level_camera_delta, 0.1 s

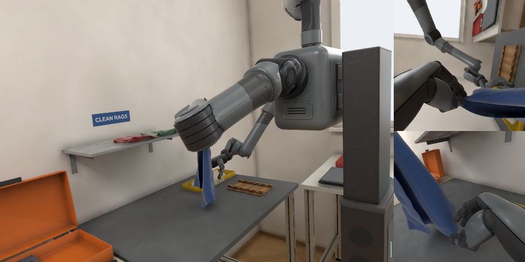R 55 394 1252, -8 66 -75, -99 -1 10, 24, tips 17 26 124, 25 67 124, 6 67 124, -14 68 121. L 20 187 1142, -18 64 75, -87 25 -42, 0, tips 13 -40 124, 24 -51 124, 6 -51 126, -13 -48 121. Base. Camera 502, -1 13 99, 100 8 0

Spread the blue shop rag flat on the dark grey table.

R506503494500508500501t500500500i500500500m500500500r500500500 L500500500t507468485i498517492m500513494r500500500 B500500500
